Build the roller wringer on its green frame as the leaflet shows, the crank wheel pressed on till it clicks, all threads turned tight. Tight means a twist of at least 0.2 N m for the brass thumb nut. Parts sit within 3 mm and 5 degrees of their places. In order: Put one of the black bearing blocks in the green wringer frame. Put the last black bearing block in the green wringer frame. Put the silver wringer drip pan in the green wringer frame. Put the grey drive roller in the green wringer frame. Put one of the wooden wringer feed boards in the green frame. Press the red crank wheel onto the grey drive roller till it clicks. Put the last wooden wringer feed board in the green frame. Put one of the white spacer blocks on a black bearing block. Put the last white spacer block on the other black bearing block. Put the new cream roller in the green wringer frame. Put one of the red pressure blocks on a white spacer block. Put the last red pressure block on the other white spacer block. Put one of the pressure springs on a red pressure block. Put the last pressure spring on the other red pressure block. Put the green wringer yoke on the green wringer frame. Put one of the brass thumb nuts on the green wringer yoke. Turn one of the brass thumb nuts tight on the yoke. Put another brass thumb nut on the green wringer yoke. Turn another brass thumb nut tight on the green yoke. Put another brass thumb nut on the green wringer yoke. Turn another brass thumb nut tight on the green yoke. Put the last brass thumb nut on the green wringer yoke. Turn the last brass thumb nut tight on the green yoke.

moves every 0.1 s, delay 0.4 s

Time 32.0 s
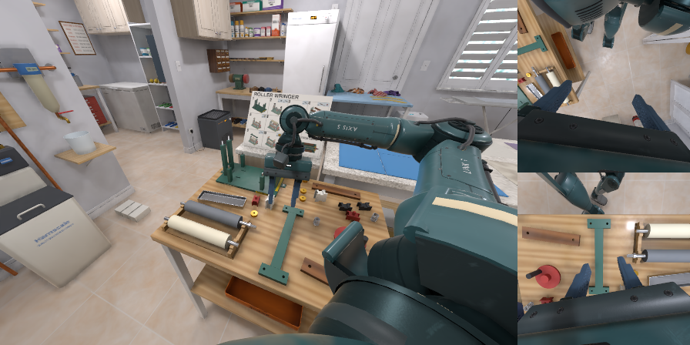C535 R520587336490596474402496521049e597542322 L439527253500600500422500437110e399487192 E461534

R549516518495521503500
R549515519496522503500
R550513519496522504500
R551510520496522505500e507509480
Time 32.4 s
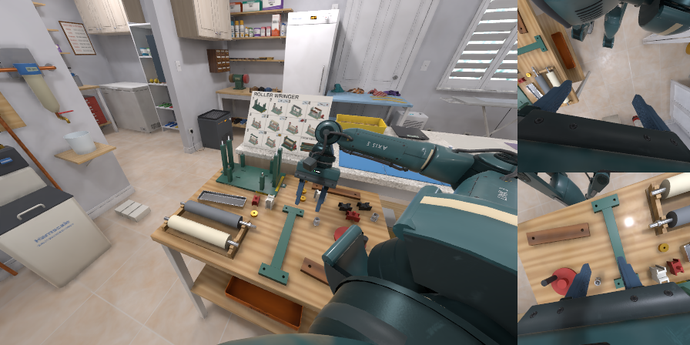C535 R540596344478593470413496550049e608551307 L439527253500600500422500437110e399487192 E461534

R551509520496522505500e504510485
R550508520497522505500e502508491
R551507521497522506500e501504496
R551506521497522506500e499502502
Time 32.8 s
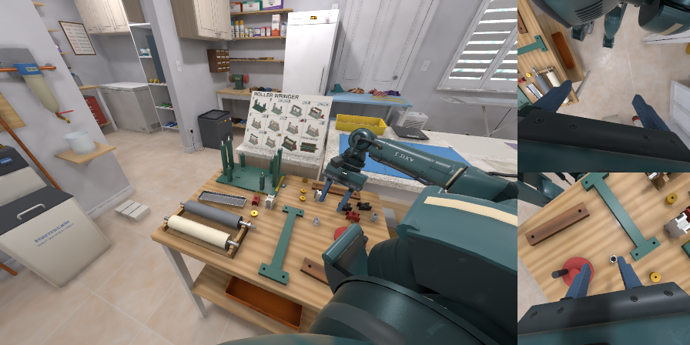C535 R561602352463589473434495575049e612556297 L439527253500600500422500437110e399487192 E461534

R551506522497523506500e497501507
R550507522497522505500e495497515
R548507521497521505500e492497520
R543507519497519505500
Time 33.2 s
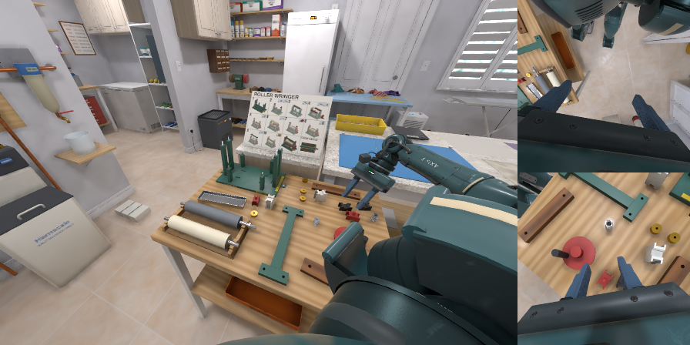C535 R583605360448584483462495592049e612558295 L439527253500600500422500437110e399486192 E461534

R531509515498514504500
R519510510499509501500
R508506506
hold
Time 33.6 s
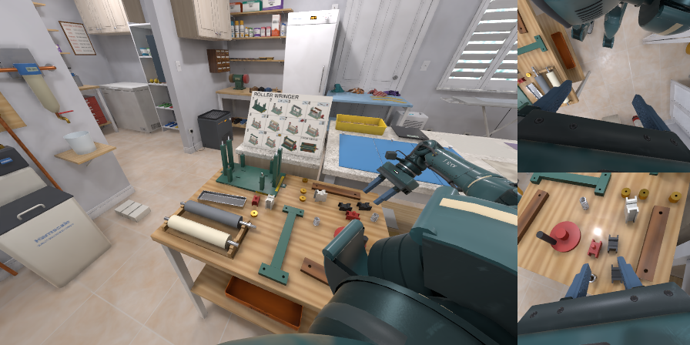C535 R603608369438578497493498600049e609557303 L439527253500600500422500437110e399487192 E461534

R500500501
R500500500500500500500
hold
R500500501
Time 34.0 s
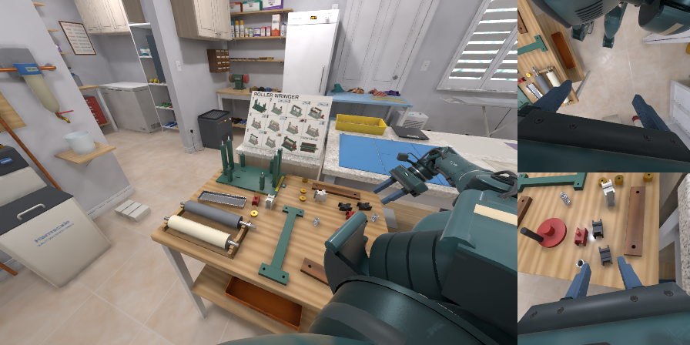C535 R611612372436577503505500600049e606556308 L439527253500600500422500437110e399487192 E461534

hold
hold
R496510501501499501500
R492520502
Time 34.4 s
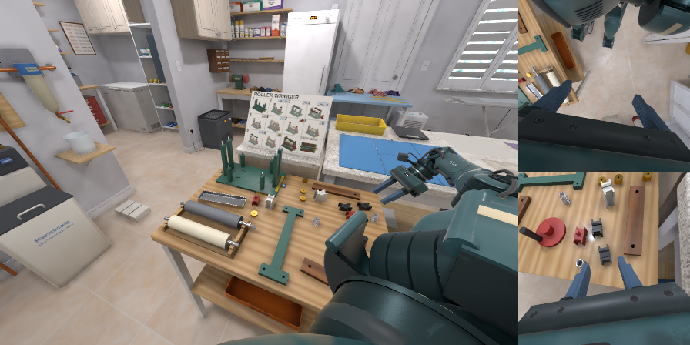C535 R611612372436577503505500600049e606556308 L439527253500600500422500437110e399487192 E461534

R490525502e496515499
R490524501501500500500e498519497
R490521501e497521497
R491517500e497517498
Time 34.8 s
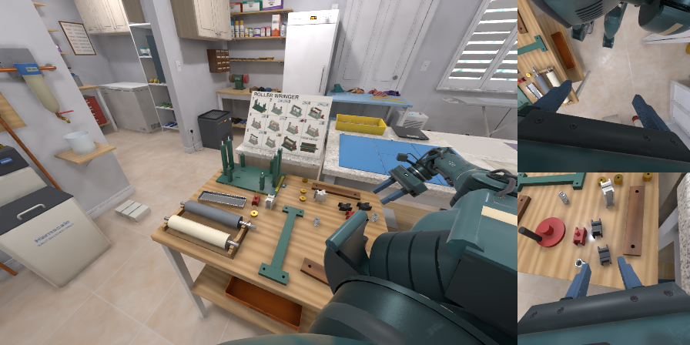C535 R610615373435576503504499600049e605558310 L439527253500600500422500437110e399487192 E461534

R494510500e498510499
R498503500500500500500e500502499
hold
R501500500500500500467
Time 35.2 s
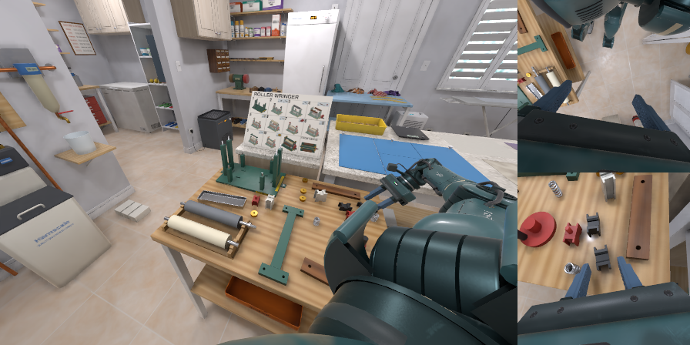C535 R605624373435576503504499600049e604565308 L439527253500600500422500437110e399486192 E461534

hold
R500500500
hold
hold
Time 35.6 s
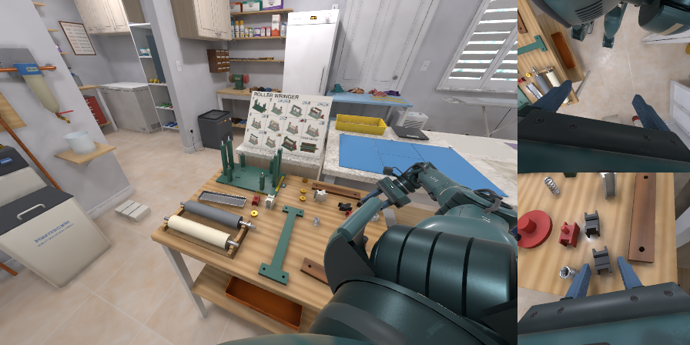C535 R604625373435576503504499600048e604566308 L439527253500600500422500437110e399487192 E461534

hold
hold
hold
R500486500
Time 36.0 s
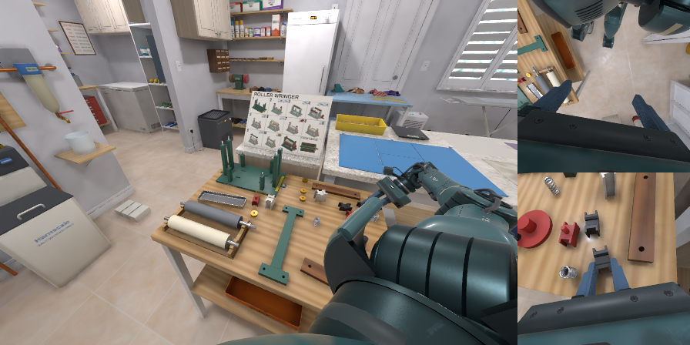C535 R604625373435576503504499600024e604566308 L439527253500600500422500437110e399487192 E461534

R497472502500502500500
R486463506500508500500
R475462511500515500500e515501470
R465466516500521500500e511508469
R457472520501526501500e508509473
R452475522501529501500e506505478
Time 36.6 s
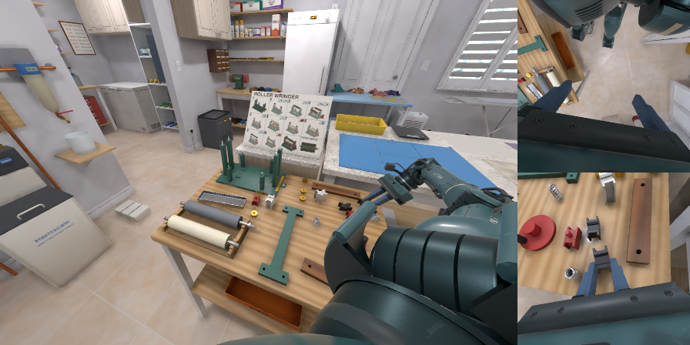C535 R603618374435576505506499600024e608563303 L439527253500600500422500437110e399487192 E461534

R452476521501530501500e504501486
R452476521501529501500e503496495
R452477521501529502500e502490504
R452477521500529502500e500485513
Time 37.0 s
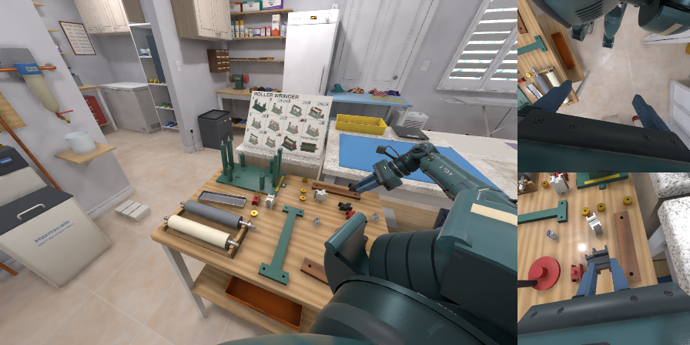C535 R587605381440576525538499593024e612565291 L439527253500600500422500437110e399486192 E461534

R453477520500529501500e496481524
R453477519500529501500e492479532
R453478519500529502500e485475542
R453478519500530502500
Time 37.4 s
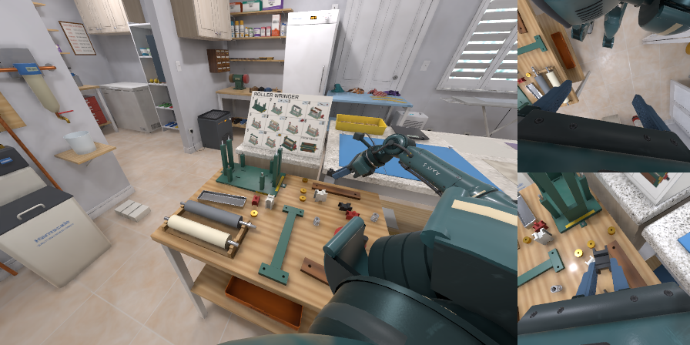C535 R568595389456576548573499569024e612561292 L439527253500600500422500437110e399486192 E461534

R454478518500530501500
R454477517500530501500
R456478517500529501500
R455478517500529501500e441461547
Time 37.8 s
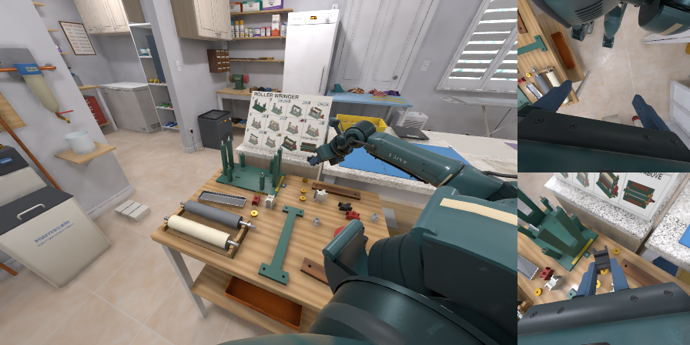C535 R548585398479576561594500533024e606550309 L439527253500600500422500437110e399487192 E461534

R458482515500528501500e437464539
R469498510500520500500
R482516505500511500500
R493519502500505501500
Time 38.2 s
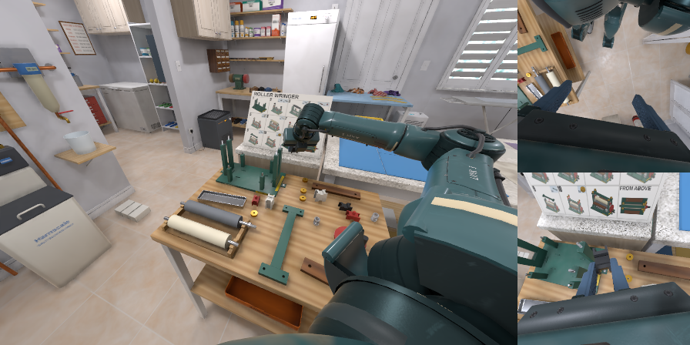C535 R529576405506576564600500490024e585535331 L439526253500600500422500437110e399486192 E461534

R498513501
R499507500500500500500
R500504500
hold
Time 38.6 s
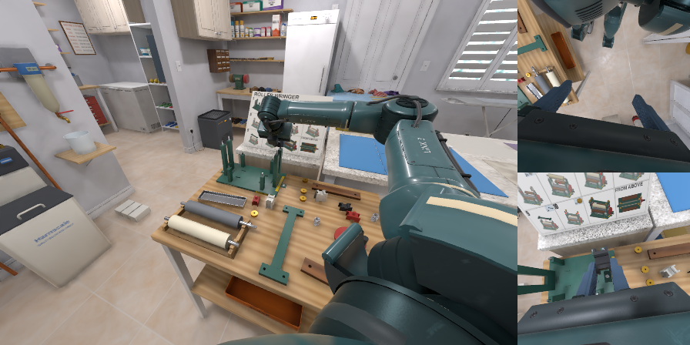C535 R518577409522576561594500465024e571530339 L439527253500600500422500437110e399487192 E461534

hold
hold
hold
hold
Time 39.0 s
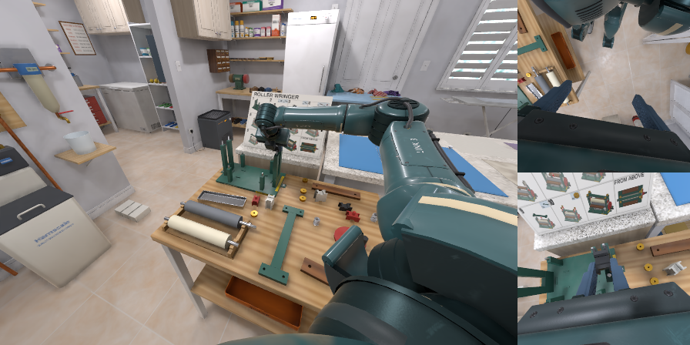C535 R518580409523576561593501464024e570531339 L439527253500600500422500437110e399487192 E461534

R501501500
R502503500500501499500
R504504500
R504505500499501499500
R502505500
R500506500
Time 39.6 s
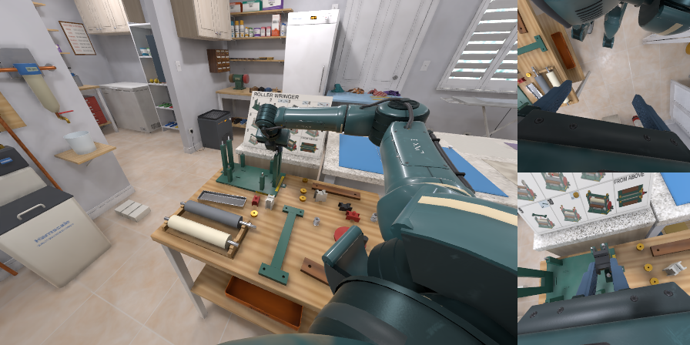C535 R518580409523576560593500464024e570531339 L439527253500600500422500437110e399487192 E461534

R500505500
hold
hold
hold
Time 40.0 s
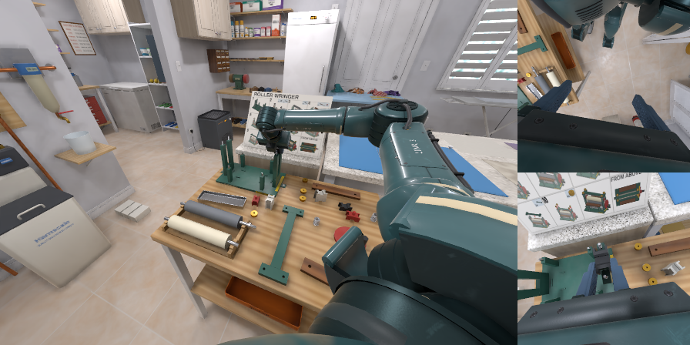C535 R519582409524577559593499463024e570532339 L439527253500600500422500437110e399487192 E461534

R500510500
R500520500
R500525499
R500525499
R500527499
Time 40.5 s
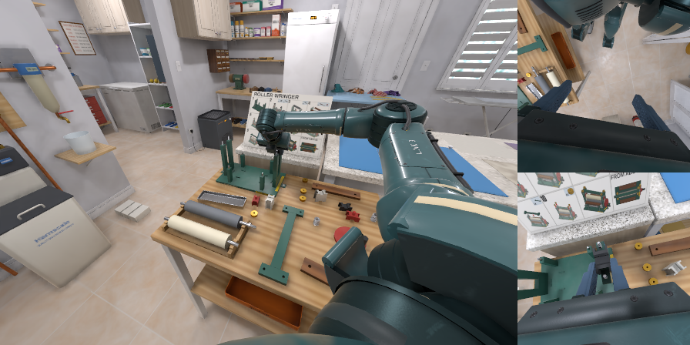C535 R519583409524577560593499463024e570533339 L439527253500600500422500437110e399487192 E461534

R500528499e494505503
R500527499
R500525499
R500525499
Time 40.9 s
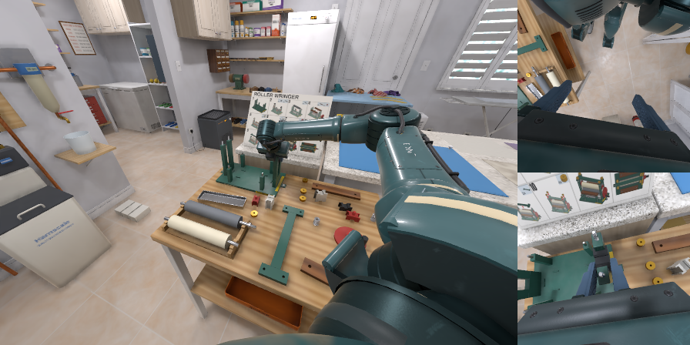C535 R519594409524576560593499463024e569536340 L439527253500600500422500437110e399487192 E461534

R500523499
R500517499
R500511499
R500506499
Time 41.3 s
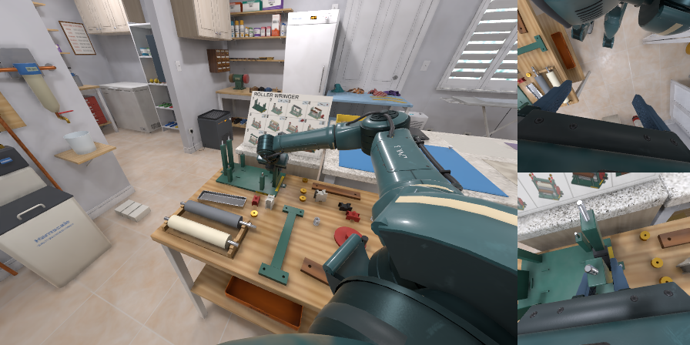C535 R519605409525576560593499463024e567538341 L439527253500600500422500437110e399487192 E461534

hold
hold
R500500500500500500500
hold
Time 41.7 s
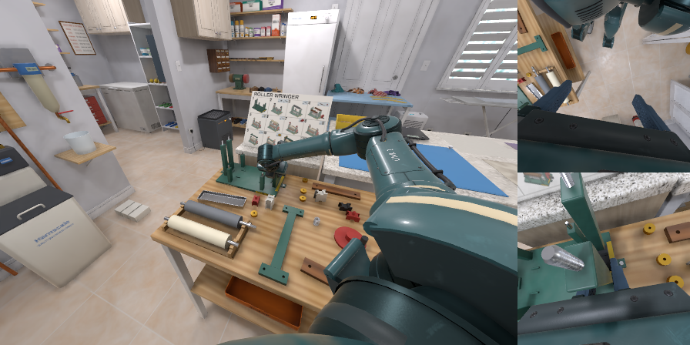C535 R519611409524576560593499463024e566540342 L439527253500600500422500437110e399486192 E461534

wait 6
R500500500500500500510
R500500500500500500509
hold
hold
hold
hold
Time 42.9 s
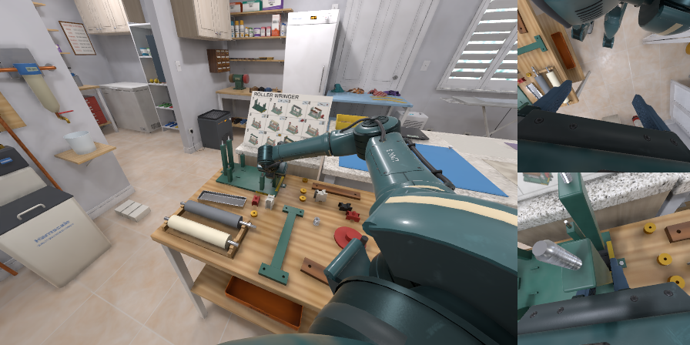C535 R519611409524576560593499463030e566540342 L439527253500600500422500437110e399487192 E461534

R497491492
R494482483
R490473476
R490469475
R492461481
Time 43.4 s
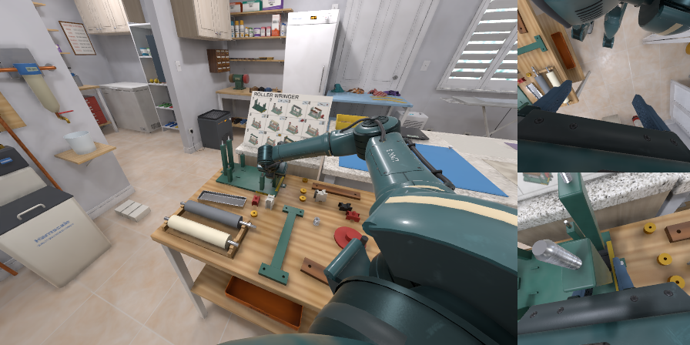C535 R519610408525576560593499463033e566540341 L439527253500600500422500437110e399487192 E461534

R495455489
R500450494500499500500e509484494
R506452497500495500500
R521466495499486500500
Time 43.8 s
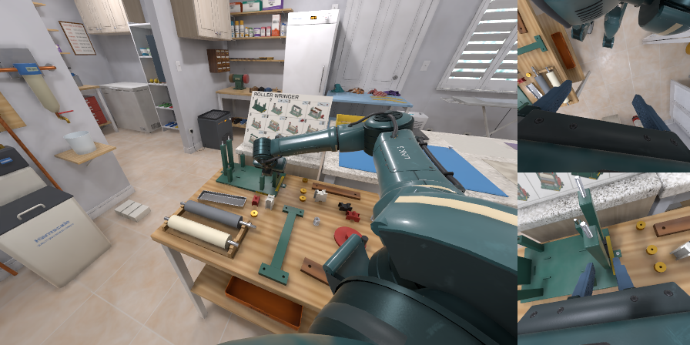C535 R515597398524576560593499463033e570536340 L439527253500600500422500437110e399487192 E461534

R536485492500477500500
R543504489500472500500
R544515488501470499500
R544519487501470499500
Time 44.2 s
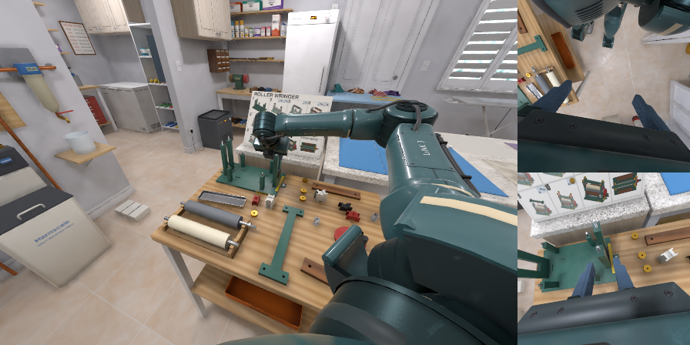C535 R518578396518577562596499473033e579533335 L439527253500600500422500437110e399487192 E461534

R545521486500470499500
R545521486499470499500e529535441
R545521486500470499500
R544521485500470500500
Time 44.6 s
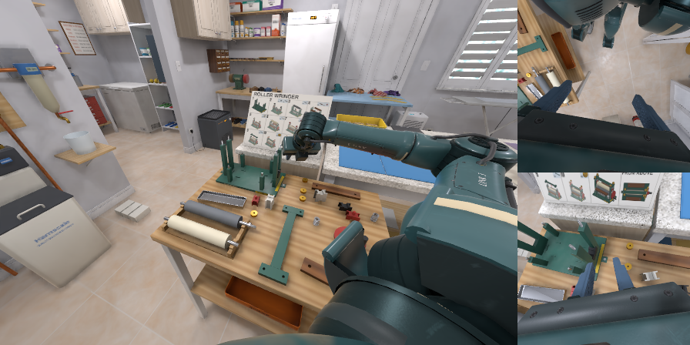C535 R536583391491576564599500515033e604548314 L439527253500600500422500437110e399487192 E461534

R546520484500470499500e508516464
R546520484500470499500e503516475
R545521483500470499500e499515488
R544521483500469499500e498509498
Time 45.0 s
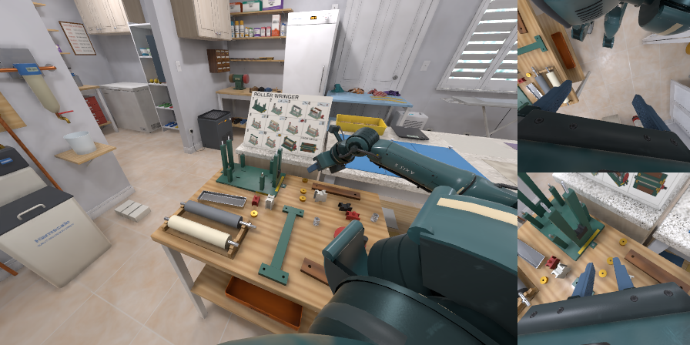C535 R554592384464576554584500555033e613560291 L439527253500600500422500437110e399487192 E461534

R544520482499469500500e497504506
R542518483500471500500e497499513
R538517485500474500500e497495517
R527517489500482499500e498495515
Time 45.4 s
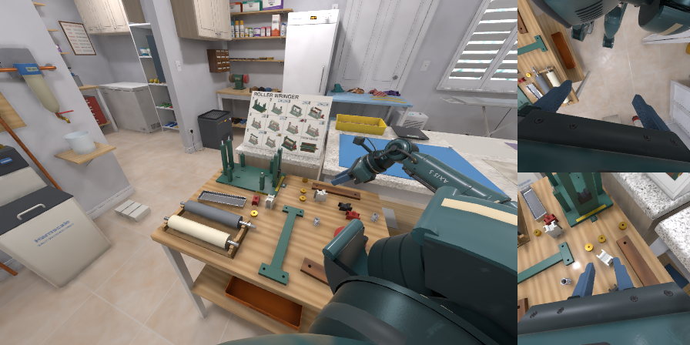C535 R574600378445576534552499585033e614565284 L439527253500600500422500437110e399487192 E461534

R515515494500490499500e498498511
R506510498500495499500e498501506
hold
hold
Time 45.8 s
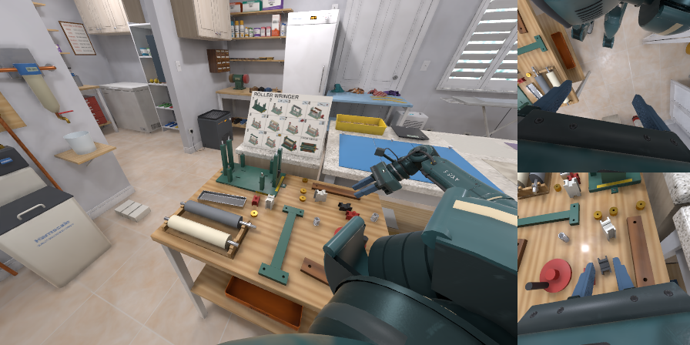C535 R589607371435575513519499598033e612564290 L439527253500600500422500437110e399487192 E461534

hold
hold
R498512500
R495524500499499499500
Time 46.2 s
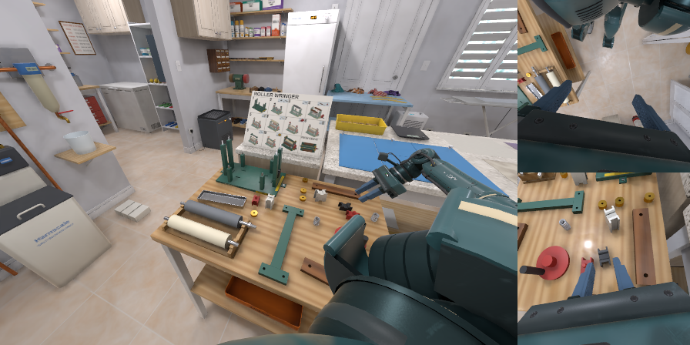C535 R591610371435575511515499599033e612565291 L439526253500600500422500437110e399486192 E461534

R492529501
R489527502
R489524501
R490518501e496509502
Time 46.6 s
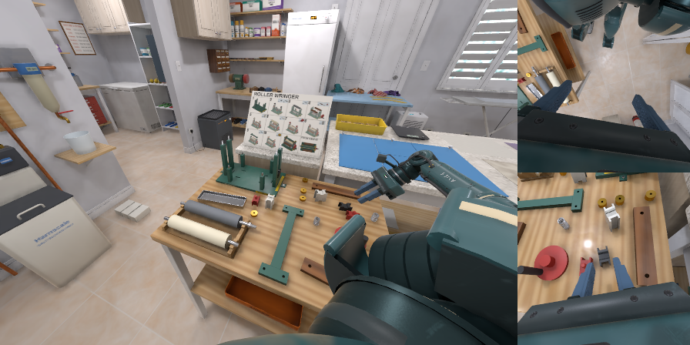C535 R590615371436576510515500599033e612565292 L439526253500600500422500437110e399486192 E461534

R495510501
hold
hold
R500500500500500500483
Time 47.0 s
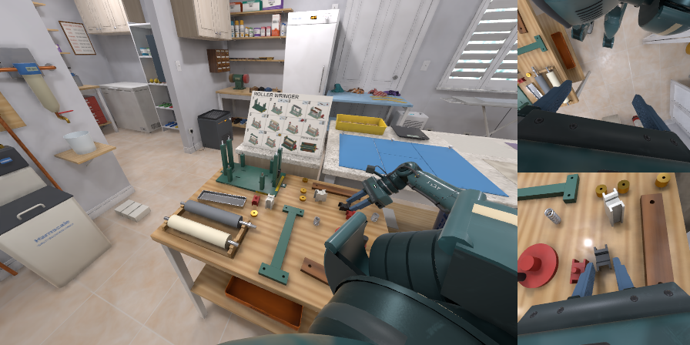C535 R585625372436576509514500599033e610568293 L439527253500600500422500437110e399486192 E461534

hold
hold
hold
hold
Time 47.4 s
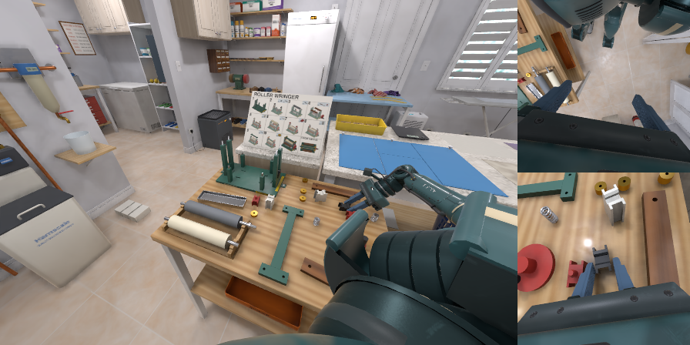C535 R585626372436576509514500599028e610569293 L439527253500600500422500437110e399487192 E461534

hold
R500489500
R500477500
R500464500
R500456499
R500452500e504490497
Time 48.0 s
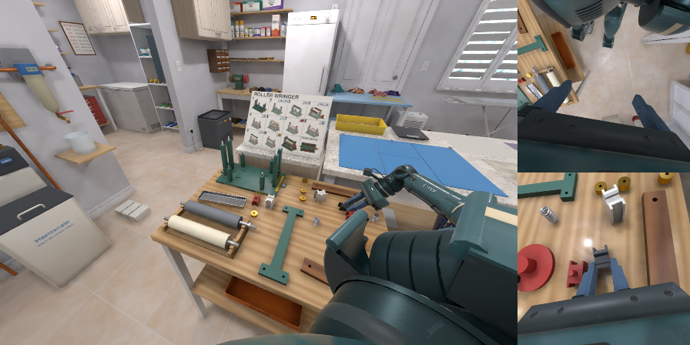C535 R585626372436576509514500599024e610568293 L439527253500600500422500437110e399487192 E461534

R500452500e502493500
R500452500e501493502
R500453500e501490504
R499457500e500491506
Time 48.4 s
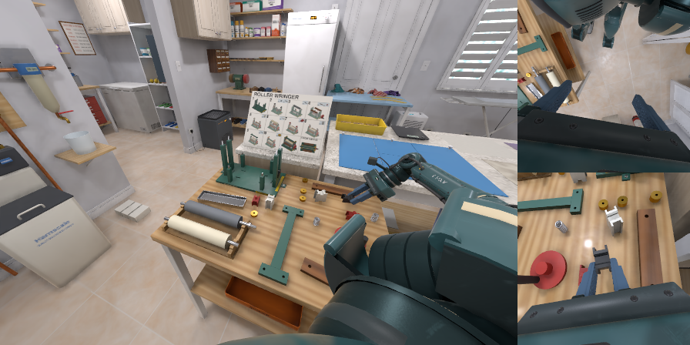C535 R585610372436576510514500599024e612563291 L439527253500600500422500437110e399487192 E461534

R499462500e499494506
R500470500e499494506
R500480500
R500489500
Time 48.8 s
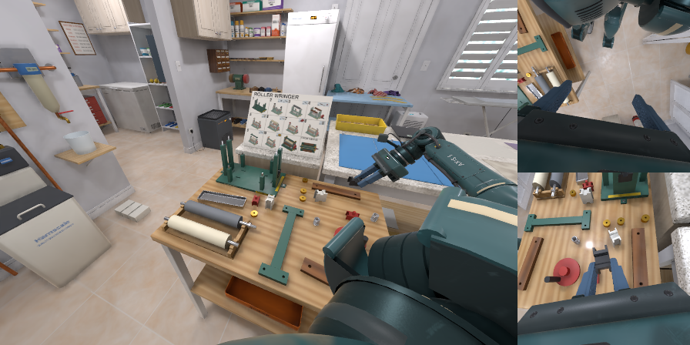C535 R586589371436576509514500599024e613560293 L439527253500600500422500437110e399486192 E461534

hold
hold
hold
B502501500
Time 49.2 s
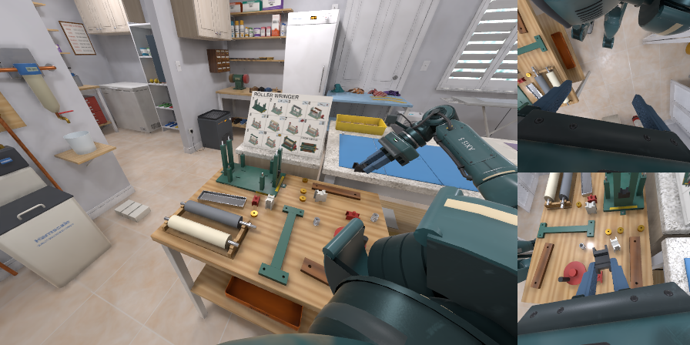C535 R586578371436576509514500599024e612558295 L439527253500600500422500437110e399487192 E461534

B508506500
B517512500
B526518500
B534523501
B540528501
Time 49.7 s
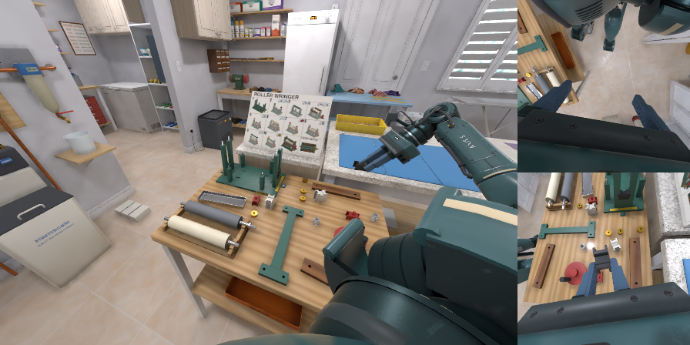C535 R585578371436576509514500599024e611558295 L439527253500600500422500437110e398487192 E461534

B546532500
B550534500
B552536501
B552536501
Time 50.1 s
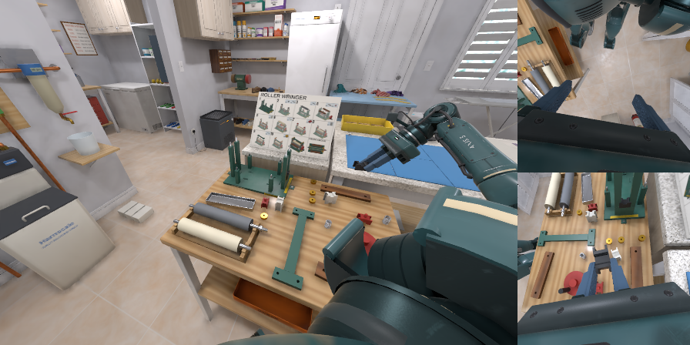C535 R585578371436576509514500599024e609558296 L439527253500600500422500437110e396487193 E461534

R500500500 B551536500
B548533500
B544530501
B538526501
